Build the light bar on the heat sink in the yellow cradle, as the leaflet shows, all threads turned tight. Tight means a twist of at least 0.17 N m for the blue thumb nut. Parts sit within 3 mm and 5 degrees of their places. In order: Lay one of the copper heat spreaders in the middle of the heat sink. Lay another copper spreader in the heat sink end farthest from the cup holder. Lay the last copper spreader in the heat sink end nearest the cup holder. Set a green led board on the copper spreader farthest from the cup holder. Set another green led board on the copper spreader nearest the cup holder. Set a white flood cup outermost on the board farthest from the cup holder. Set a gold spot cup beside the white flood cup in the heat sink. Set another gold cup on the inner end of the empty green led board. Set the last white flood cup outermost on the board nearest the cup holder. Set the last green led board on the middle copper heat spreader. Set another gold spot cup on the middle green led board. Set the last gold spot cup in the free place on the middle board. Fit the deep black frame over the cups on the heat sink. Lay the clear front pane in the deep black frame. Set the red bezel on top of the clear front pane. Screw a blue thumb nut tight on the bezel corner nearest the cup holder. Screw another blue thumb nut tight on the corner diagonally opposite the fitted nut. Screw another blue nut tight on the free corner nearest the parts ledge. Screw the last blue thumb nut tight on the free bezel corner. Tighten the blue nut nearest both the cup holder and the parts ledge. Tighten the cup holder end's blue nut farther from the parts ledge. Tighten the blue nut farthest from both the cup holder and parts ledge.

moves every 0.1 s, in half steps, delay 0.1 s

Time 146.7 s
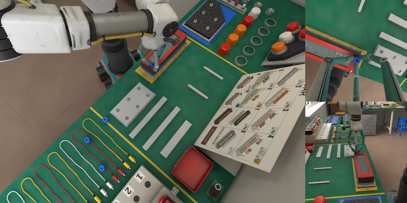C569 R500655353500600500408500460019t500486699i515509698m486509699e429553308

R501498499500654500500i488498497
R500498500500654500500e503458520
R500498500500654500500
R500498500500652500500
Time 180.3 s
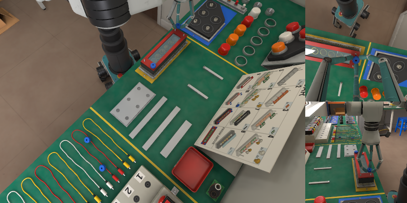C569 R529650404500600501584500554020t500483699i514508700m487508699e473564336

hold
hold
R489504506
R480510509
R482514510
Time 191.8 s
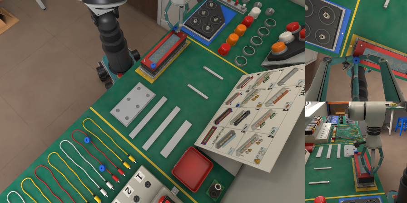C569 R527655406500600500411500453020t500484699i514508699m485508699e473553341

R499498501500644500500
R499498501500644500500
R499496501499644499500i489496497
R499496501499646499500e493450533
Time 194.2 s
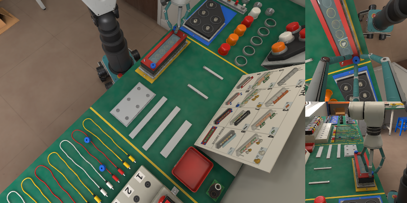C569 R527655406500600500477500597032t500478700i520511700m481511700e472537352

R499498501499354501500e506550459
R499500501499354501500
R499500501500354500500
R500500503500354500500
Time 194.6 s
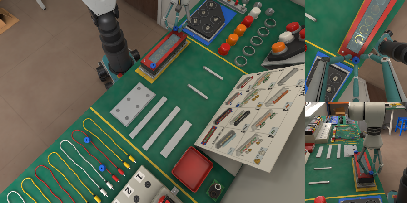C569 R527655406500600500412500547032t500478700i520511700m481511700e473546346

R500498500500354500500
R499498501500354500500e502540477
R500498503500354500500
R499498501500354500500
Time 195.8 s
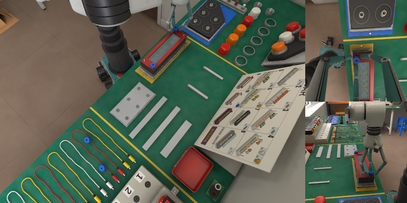C569 R527655406500600500548500412032t500478700i520511700m481511700e474565336

R500500503500354500500
R499498501500354500500e500518494
R500498503500354500500t500505500i496497500m505497500
R499498501500354500500
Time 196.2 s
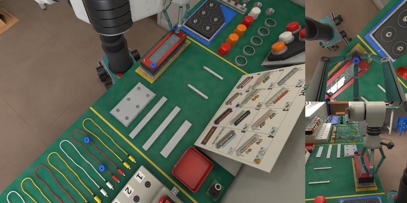C569 R527655406500600500599500488027t500480700i518510700m483510700e474569335

R499498501500378500500t500505500i496498500m505497500
R499498501499424501500t500505500i495498500m505497500
Rt500500499i495498500m501500500
Rt500503499i496496498m505498498
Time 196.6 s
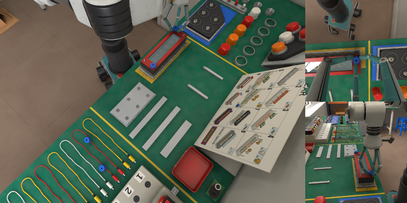C569 R527655406500600500595500531021t500483700i515510700m485507700e475571335

R500498503500498500500t500507497i491493496m511496495
Ri493494496
hold
R500498503500508500500i492494497m511496497
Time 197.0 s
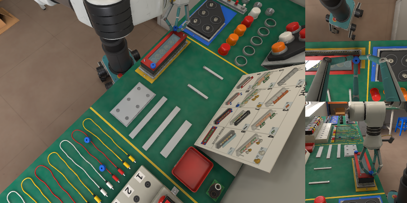C569 R527655406500600500595500532020t500484699i515509699m485507699e475571335

R500498503500548500500
R500498503499592499500t500507498
R500498503499628499500i491494497
R499498504499640499500i490495496
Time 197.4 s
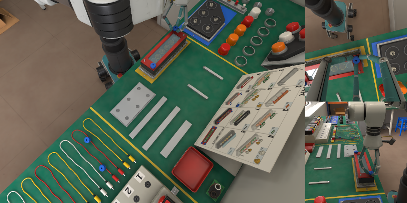C569 R527655405500600499600500491020t500484699i515508699m487508699e475570336

R500498503501646499500i489495496m510494496e496476501
R500498503501646499500
R500498503500646500500
R500498503500646500500
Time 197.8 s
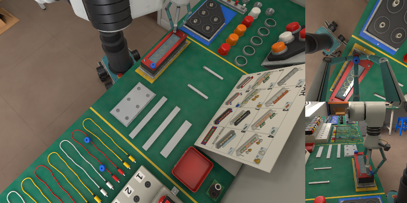C569 R527655406500600500551500414020t500484699i515508699m486508699e474565336

R500498503499646499500
R500498503499646499500
R499498501499646499500e497466511
R501498501500646500500
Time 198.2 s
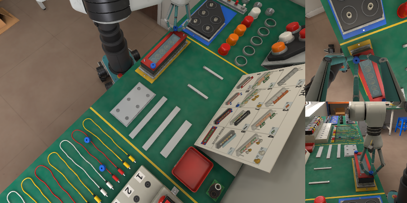C569 R527655406500600500469499405020t500484699i515508699m487508699e474561338

R500498500500646500500m509492496
R500498500500646500500
R500498500499646499500e495460514
R499496501499646499500
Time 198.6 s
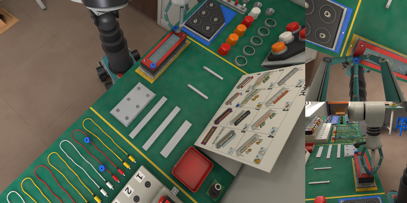C569 R527655406500600500408500461020t500484699i515508699m486507699e474555340

R499498501499648499500
R499498501500648500500
R499498501500646500500e496456527
R499496501500646500500m510494497
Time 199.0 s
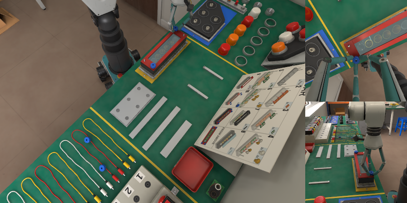C569 R527655406500600500410500543020t500484699i515508699m486507699e473548344

R499496501499646499500
R499498501499646499500
R499498501500646500500
R499498501500646500500
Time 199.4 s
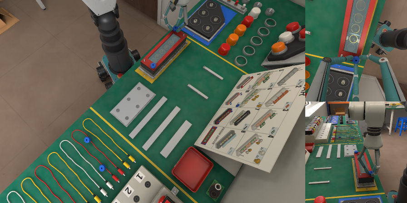C569 R527655406500600499463501593020t500484699i515508699m486507700e472539351

R499496501500646500500
R499496501500638500500t500506498i492496497m508496497
R499498501500600500500t500502499i497499499m503498499
R497498503500558500500t500499500i501500500m499500500
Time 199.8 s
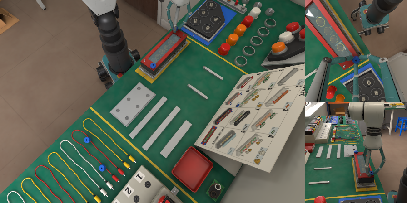C569 R527655406500600500543501590021t500483699i515509699m486508700e471532358

Rt500499500i501501500m499500500
Rt500498500i502501500m498501500
R499498501t500498500m498501500
Rt500497500i503501500m497501500
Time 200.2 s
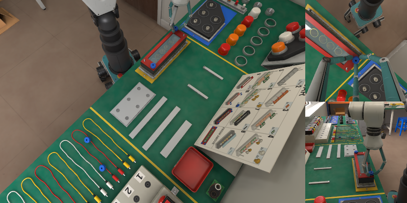C569 R527655406499600500548501588028t500479699i518510699m482509700e471531359

Ri502501500
Rm497502500
R499498501500474497500t500499500
R499498501500428497500
R499498501501386499500m500501499
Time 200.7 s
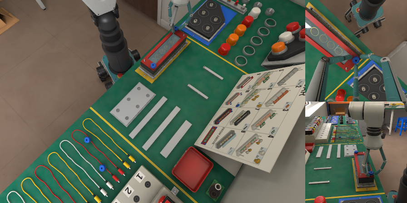C569 R527655406500600500536500593031t500478699i519510699m480511700e471532358

R500498500500364500500i501501500
R500498500500356500500
R499498501497354500500e505548457
R499498501499354499500
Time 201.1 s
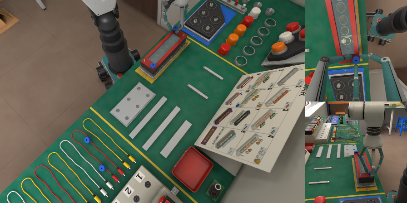C569 R527655406500600500457500590032t500478699i520511699m480511699e472540349

R500498503499354499500
R501498501499354499500
R500498500497354500500
R499498501497354500500e504542476
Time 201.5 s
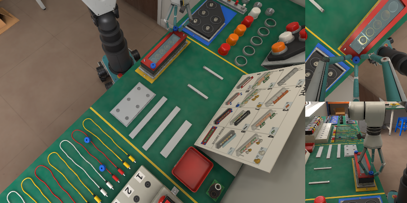C569 R527655406501600500404501527032t500478699i520511699m480511699e473548343

R499500501497354500500
R500498503499352501500
R500498503499352501500
R500498503500352500500
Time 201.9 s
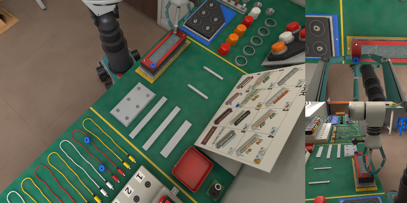C569 R527655406500600500416500445032t500478699i520511699m480511699e473556340

R499500501500354500500e501534484
R499500501500354500500
R499498501499354499500
R500498503499354499500
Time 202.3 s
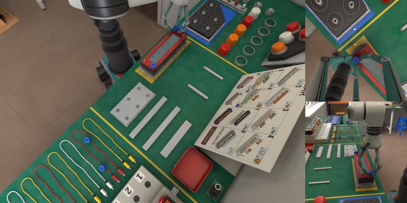C569 R527655406501600500497500400032t500478699i520511699m480511699e474561337

R500498500499354499500
R499498501499352501500
R500498503499352501500
R500500503499352501500
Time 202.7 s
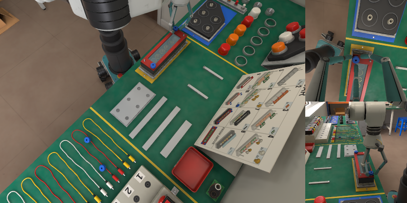C569 R527655405501600500566500425032t500478699i520511699m480511699e474567336

R500500503499354499500e500518494
R499498501499354499500t500504500i496498500m503498500
R499498501499354499500
R499498501499378501500t500504500
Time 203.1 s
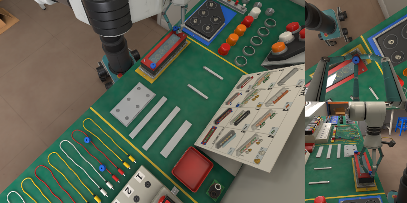C569 R527655406501600500600499500026t500481699i517510699m482510699e474570335

R499498501499424501500t500504500i496498500m503498500
R500498503t500504500i496498500m503498500
Rt500499500
Ri501500500m503498501
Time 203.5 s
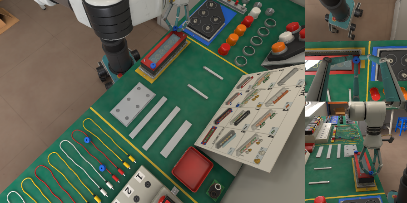C569 R527655406501600500595499533022t500483700i515509700m485509699e474571335

Rt500505499i496497499m504498499
R499500501500508500500t500510497i490494496m509495496
R499498501500546500500t500507498i492495497m507497497
R499498501500592500500
R500498503500628500500m506495498
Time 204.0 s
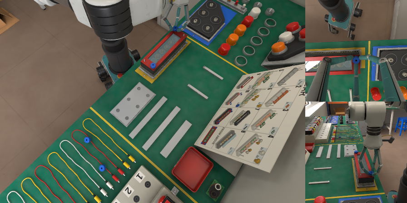C569 R527655406500600500598500520020t500483699i514508699m486509699e474571335

R500498503500642500500i492497498m505494498
R500498503501646499500
R499498501501646499500e496476501
R499498501501646499500
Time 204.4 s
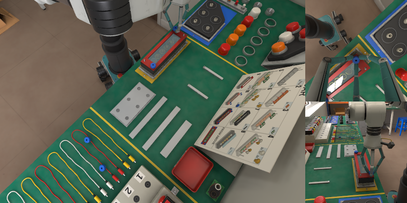C569 R527655406501600500576499434020t500483699i514508699m486509699e474567335

R499498501500646500500i491497497
R501498501500646500500t500506499m506494498
R499498501500646500500e496470507
R499498501501646499500t500507498i491497497
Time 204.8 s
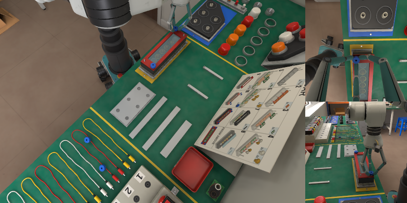C569 R527655406500600500511500401020t500483699i514509699m486509699e474563337

R499498501501646499500m507494497
R499498501501646499500i491497497e497464511
R499498501500646500500i490496497
R499498501500646500500m508493497
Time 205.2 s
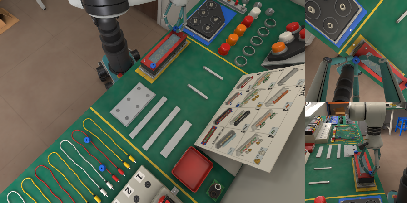C569 R527655406501600500433501426020t500484699i513509699m486508699e473556339

R499498501500646500500
R499498501501646499500e496462518
R499498501501648499500t500508498
R500498503501648499500m509493497
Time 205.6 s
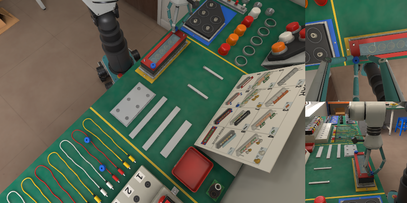C569 R527655405501600500400501501020t500483699i513509699m485508699e473550342

R500498503503646500500i490496497e495454528
R500498503501646501500
R500498503500646500500
R500498503500646500500
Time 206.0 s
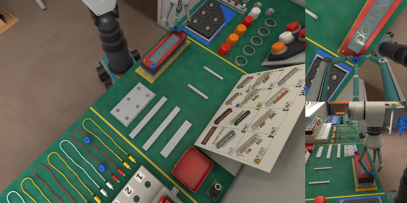C569 R527655406500600500435500576020t500483699i513509699m486508699e472542348

R499498501501646499500
R499498501501646499500
R499498501501640499500t500507498i492497497m506495498
R500498503500602500500t500502499i497499499m502498499
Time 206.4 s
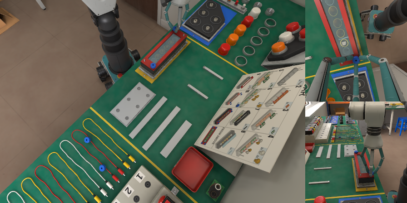C569 R527655406501600500524500597020t500484699i513509699m485508699e471533356

R501498501500558500500t500499500i501500500m500500499
Rt500499500i502501500m499501500
R500498500t500498500m499501500
Rt500498500i502502500m498501500
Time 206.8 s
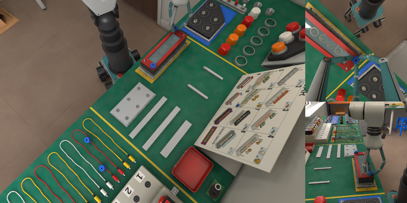C569 R527655406501600500548500588024t500482699i515510700m484509699e471531358

Rt500496500i503502500m497501500
Rt500497500i503502500m497501500
Rm498501500
R499498501500474500500i501500500
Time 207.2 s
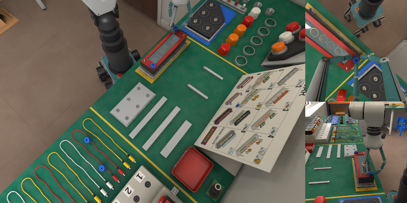C569 R527655406501600500548500588031t500478699i518512700m481511699e471531358

R500498503501428501500
R500498503501386501500
R500500500499362501500i501500500
R499500501499356499500
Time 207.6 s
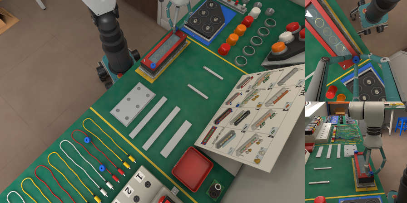C569 R527655406500600501507499600031t500478699i519511700m481511699e472537352

R497500503499354499500
R499500501500354500500
R499500501499354501500
R499498501500354500500
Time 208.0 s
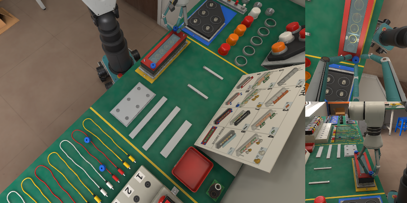C569 R527655406500600501430500571032t500478699i520511700m481511699e473546345

R499498501499354499500
R499498501499352499500e502544475
R500500503499352499500
R500500503500352500500
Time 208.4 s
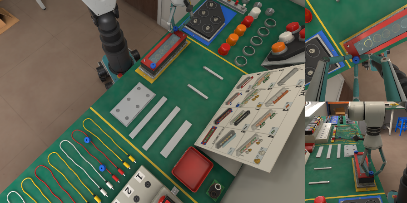C569 R527655406500600500401500483032t500478699i520511700m481511699e473553341

R500498503500354500500
R499498501500354500500e501534484
R499498501499354499500
R499498501500354500500
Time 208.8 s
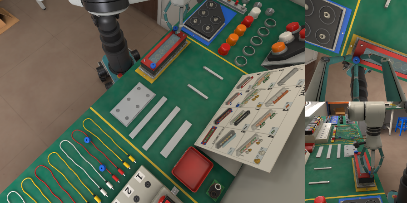C569 R527655406500600500448500415032t500478699i520511700m481511699e474560338

R499500501500352500500
R500498500500352500500
R500498500500352500500
R500498503499354499500
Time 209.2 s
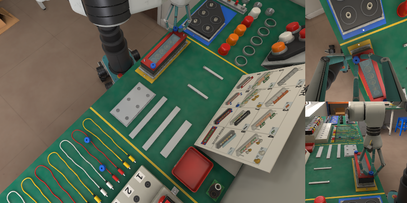C569 R527655406500600500520500402032t500478699i520511700m481511699e474565336

R500498503500354500500
R500500503500354500500e501520496
R500498503500352500500
R499498501499352499500t500505500i496497500m504498500
